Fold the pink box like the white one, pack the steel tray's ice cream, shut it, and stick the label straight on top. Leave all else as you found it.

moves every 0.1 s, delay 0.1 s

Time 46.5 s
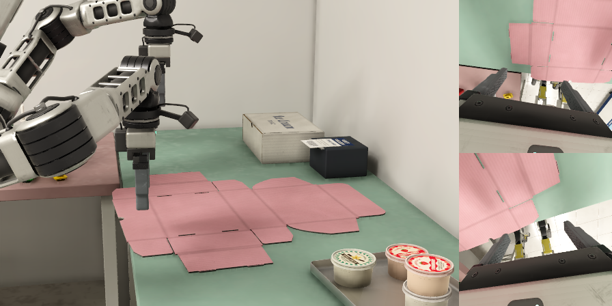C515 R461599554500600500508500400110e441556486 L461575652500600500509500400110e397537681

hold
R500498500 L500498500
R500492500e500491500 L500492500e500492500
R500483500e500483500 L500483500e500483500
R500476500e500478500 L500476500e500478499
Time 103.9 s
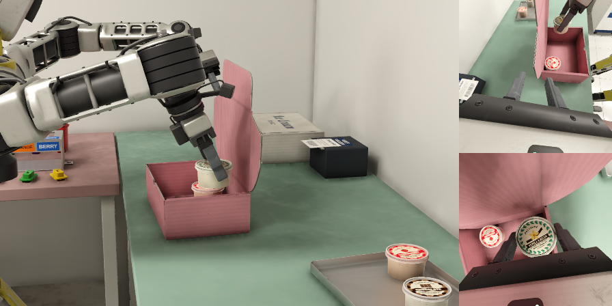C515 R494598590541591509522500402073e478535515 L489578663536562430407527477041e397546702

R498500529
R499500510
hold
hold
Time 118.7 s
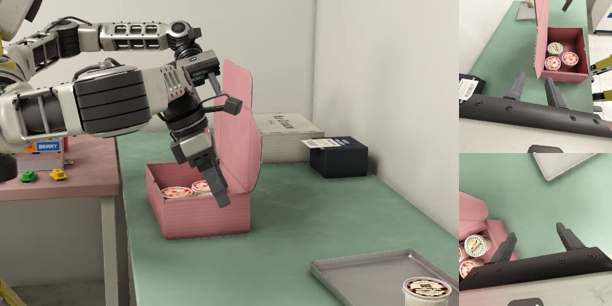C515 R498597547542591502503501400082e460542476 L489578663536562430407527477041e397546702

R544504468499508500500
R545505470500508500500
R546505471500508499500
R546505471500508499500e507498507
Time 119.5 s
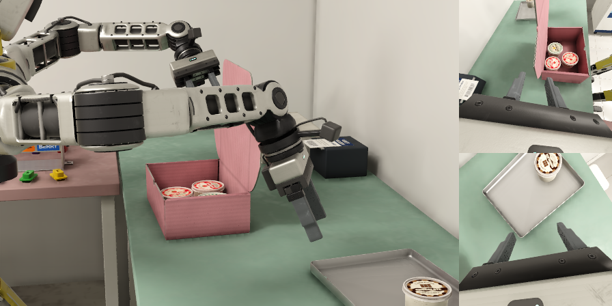C515 R537602520541591491479500402085e461546476 L489578663536562430407527477041e397546702

R547504472500508499500
R546504473500508499500
R542504476500507499500
R538503479499506499500
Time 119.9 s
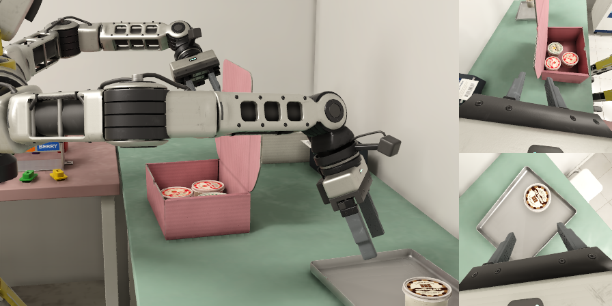C515 R557604507539591486467500406085e469547486 L489578663536562430407527477041e397546702

R530503483499505499500
R516501493
R505500500
hold
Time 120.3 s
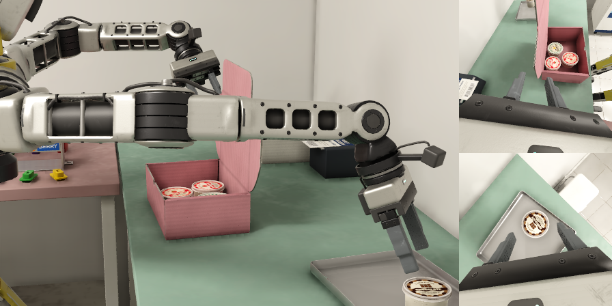C515 R569605500538591483460499408085e476551498 L489578663536562430407527477041e397546702

hold
hold
hold
R500500501
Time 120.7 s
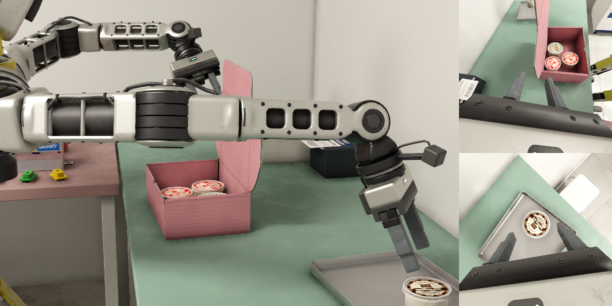C515 R569605500539591483460500408085e476551498 L489578663536562430407527477041e397546702

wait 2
R505513498
R510526495
R511531494
R509526495
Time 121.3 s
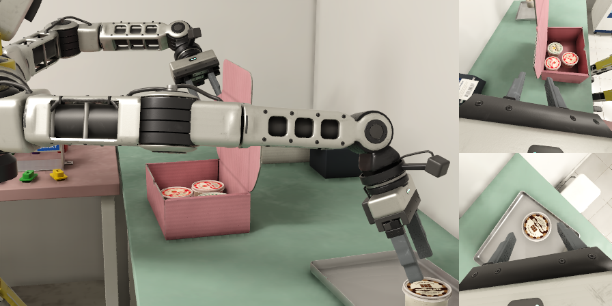C515 R571610499539591483461500408085e478555502 L489578663536562430407527477041e397546702

R505520497
R503515499
R501509500
hold
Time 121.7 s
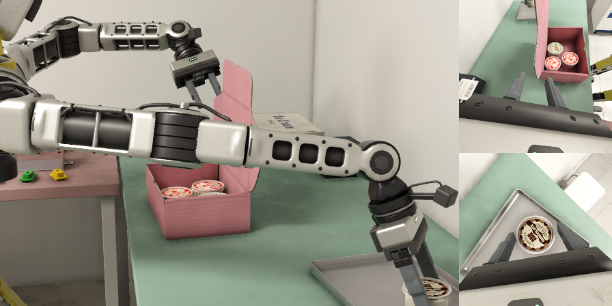C515 R574620498539591483461500408085e481562509 L489578663536562430407527477041e397546702

hold
R500500500500500500497
R500500500500500500496
R500500500500500500497
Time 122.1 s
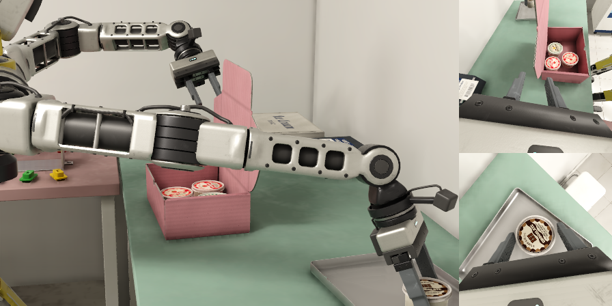C515 R574620498539591483460500408082e481562509 L489578663536562430407527477041e397546702

hold
R500499500500500500497
hold
R500500500500500500497
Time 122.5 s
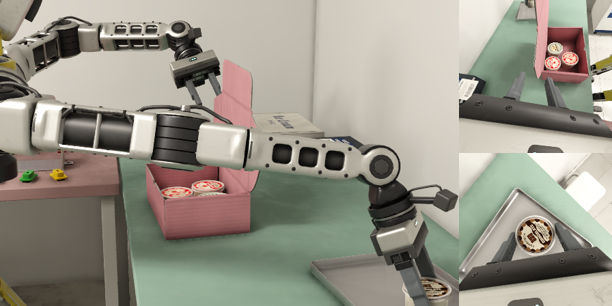C515 R574620498539591483461500408076e481562509 L489578663536562430407527477041e397546702

hold
R500500500500500500497
R500500500
R500498500
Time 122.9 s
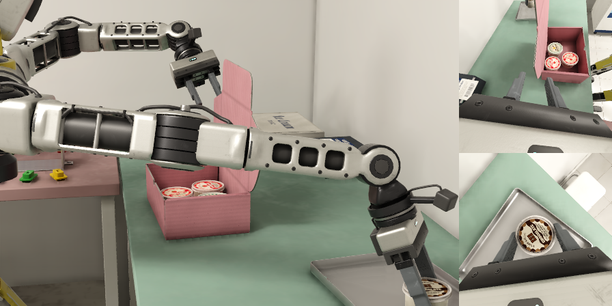C515 R574620498539591483461500408071e481562509 L489578663536562430407527477041e397546702

R497486502
R491474506500499500500
R482474510501497500500
R475480515501496500500
